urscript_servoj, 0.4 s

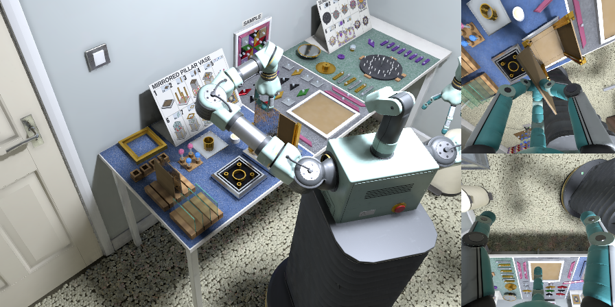R joints 120 88 -94 122 -132 144 69, 304 -452 254, 0 0 -100, 0 100 0, 142, tips 0 -82 147, 71 41 147, -71 41 147. L joints 117 46 -97 108 -107 114 -31, 455 217 290, 4 -4 -100, 56 -82 5, 0, tips 0 11 146, 6 -4 145, -5 -4 146. Torso joints 314. Base. Camera -705 610 1329, 67 -15 -73, -21 -98 1
servoj([2.0899, 1.5390, -1.6395, 2.1315, -2.3068, 2.5199, 1.2121]) # right
rq_move(0) # right
set_thumb([0.000, -0.082, 0.147]) # right
set_index([0.071, 0.041, 0.147]) # right
set_middle([-0.071, 0.041, 0.147]) # right
servoj([2.0354, 0.7968, -1.6886, 1.8790, -1.8731, 1.9930, -0.5465]) # left
rq_move(255) # left
set_thumb([0.000, 0.011, 0.146]) # left
set_index([0.006, -0.004, 0.145]) # left
set_middle([-0.005, -0.004, 0.146]) # left
set_torso([0.314])
set_base([0.000, 0.000, 0.0000])

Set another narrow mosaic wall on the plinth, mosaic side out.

servoj([1.9182, 0.8215, -1.6970, 1.9472, -1.9285, 1.8883, -0.4595]) # left
rq_move(246) # left
set_thumb([0.000, -0.003, 0.138]) # left
set_index([-0.011, 0.007, 0.132]) # left
set_middle([0.013, 0.007, 0.133]) # left
set_base([0.000, 0.000, -0.0002])
